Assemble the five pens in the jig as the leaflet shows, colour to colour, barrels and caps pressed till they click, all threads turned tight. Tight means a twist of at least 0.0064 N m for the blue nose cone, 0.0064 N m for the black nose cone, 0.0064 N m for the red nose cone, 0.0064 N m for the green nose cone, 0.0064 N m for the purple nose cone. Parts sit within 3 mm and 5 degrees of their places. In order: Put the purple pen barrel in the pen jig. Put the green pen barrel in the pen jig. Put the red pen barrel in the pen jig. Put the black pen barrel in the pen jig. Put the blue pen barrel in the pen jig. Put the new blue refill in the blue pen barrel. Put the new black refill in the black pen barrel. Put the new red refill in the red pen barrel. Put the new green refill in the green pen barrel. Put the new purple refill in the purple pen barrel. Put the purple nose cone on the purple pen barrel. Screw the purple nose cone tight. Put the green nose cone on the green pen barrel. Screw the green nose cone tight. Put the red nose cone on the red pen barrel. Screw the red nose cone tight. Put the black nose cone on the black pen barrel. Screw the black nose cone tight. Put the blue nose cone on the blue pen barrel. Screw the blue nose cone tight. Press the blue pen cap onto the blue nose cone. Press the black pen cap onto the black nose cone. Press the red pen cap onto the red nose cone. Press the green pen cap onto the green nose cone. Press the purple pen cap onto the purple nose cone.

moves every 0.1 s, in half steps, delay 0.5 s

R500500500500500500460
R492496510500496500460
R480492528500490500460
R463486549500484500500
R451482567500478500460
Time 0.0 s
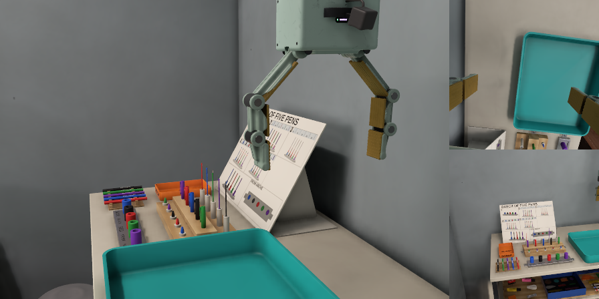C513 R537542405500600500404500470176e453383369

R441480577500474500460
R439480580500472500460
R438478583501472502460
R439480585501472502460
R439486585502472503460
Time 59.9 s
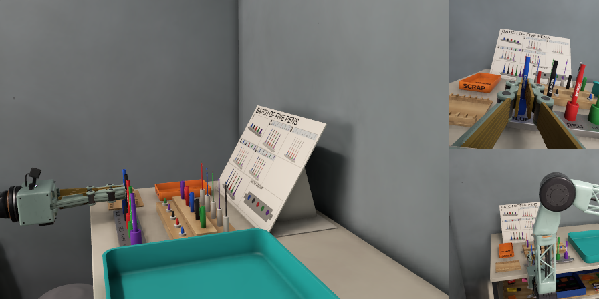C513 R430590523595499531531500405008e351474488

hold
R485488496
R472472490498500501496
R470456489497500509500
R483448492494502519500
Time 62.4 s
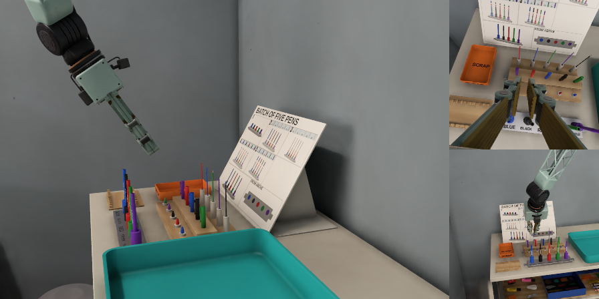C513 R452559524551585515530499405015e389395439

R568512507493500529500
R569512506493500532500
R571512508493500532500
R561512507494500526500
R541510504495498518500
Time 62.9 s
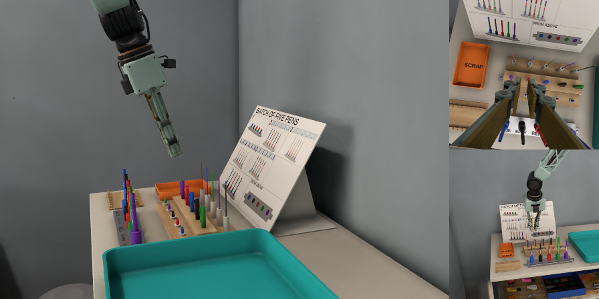C513 R468561525529595508531499405015e407400438

R520504501498498508500
R507502500
hold
hold
R499520498
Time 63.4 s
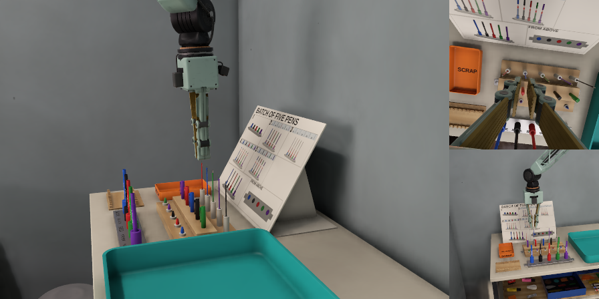C513 R485563527504600501530500405015e430415442

R502538499500500500500
R502540499
R499526498
R499512498
R500506500
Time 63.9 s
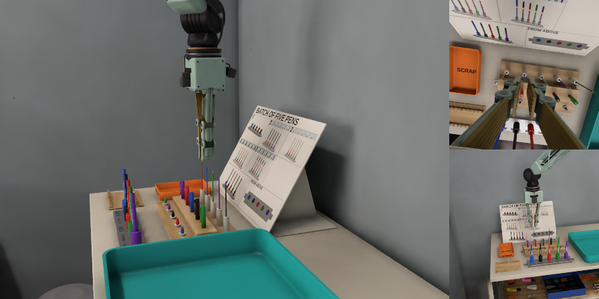C513 R488564528500600500531500405015e434418442

R500500500
R500500500500500500485
hold
R500500500
hold
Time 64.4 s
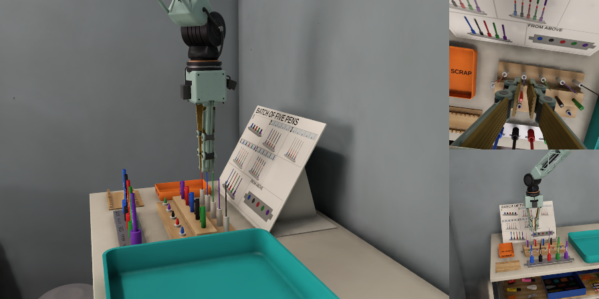C513 R488572527500600500531500405015e435421444

hold
hold
hold
hold
R500480500
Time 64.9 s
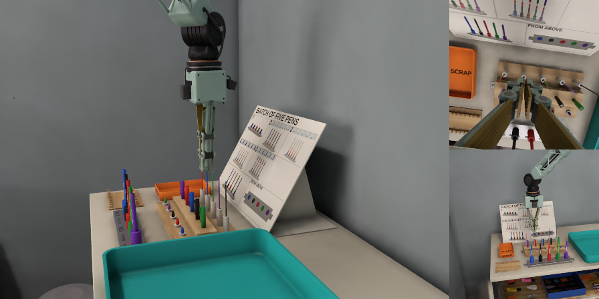C513 R488572527500600500531500405002e435422444

R500460500
R500444500
R500440500
R497428499
R490418500
R466416499
R442424496
R418442497
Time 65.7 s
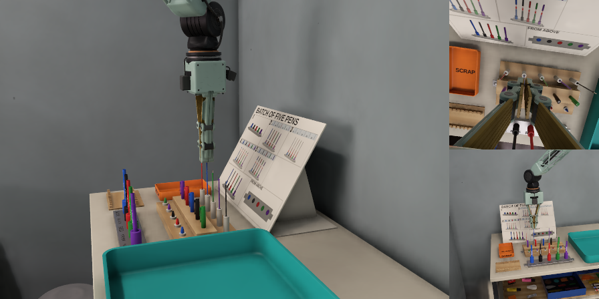C513 R488564527500600501531500405002e434418442

R405462495
R399474494
R399478494
R397482495
R396490496
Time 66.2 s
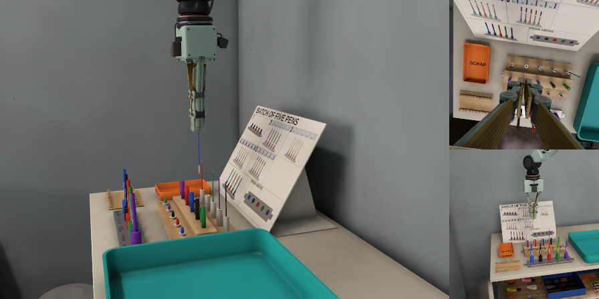C513 R481543527500600501531501405002e426406436

R402500494
R413510496
R442520496
R470526499
R490520500
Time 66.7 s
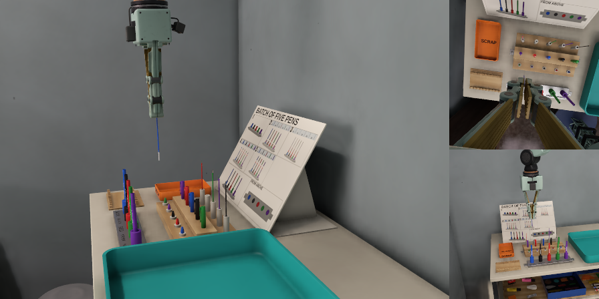C513 R453535526501600501531500405002e409394431

hold
hold
R500506500
R499512498
R500516500
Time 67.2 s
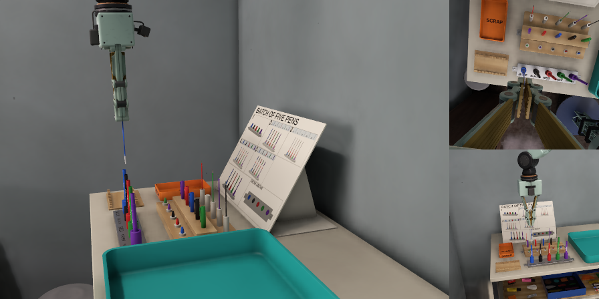C513 R434538525501600500531500405002e399390431

R500518500
R500528500
R500540500
R500554500
R500564500
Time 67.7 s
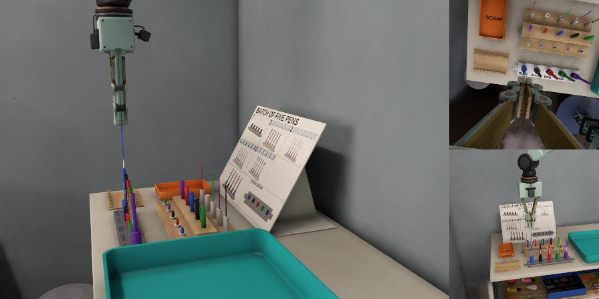C513 R434540524500600500531500405002e400391432

R500566500
R500562500
R500558500
R500550500
R500532500
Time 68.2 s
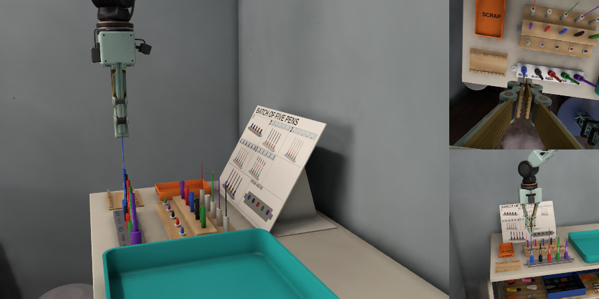C513 R434550524500600500531500405002e402395436

R500518500
hold
hold
hold
hold
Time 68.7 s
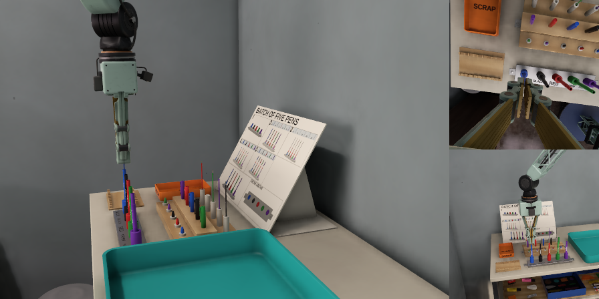C513 R434565525500600499531500405002e404403443

R500500500500500500510
R500500500500500500509
hold
hold
hold
hold
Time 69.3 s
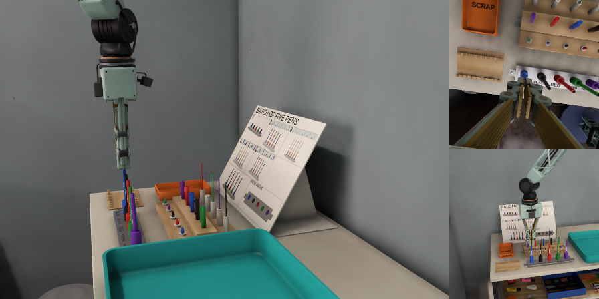C513 R434569525500600500531500405002e404403444

hold
hold
R500482500
R502462499
R512446492
